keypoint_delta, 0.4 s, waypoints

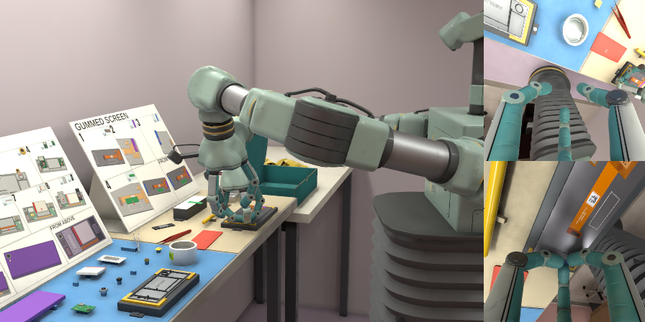R 7 445 1389, 16 99 -6, 92 -17 -35, 7, tips 0 -10 130, 11 6 132, -10 5 131. L -30 320 1126, 9 97 24, -58 -14 80, 46, tips 0 31 147, 27 -15 147, -27 -15 146. Camera 458, 0 20 98, 100 1 0

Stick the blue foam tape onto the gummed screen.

R503502498484504507520497493t500485504i504503500m493505501 L500500500502501496497500504t500500499i500500500m500500500
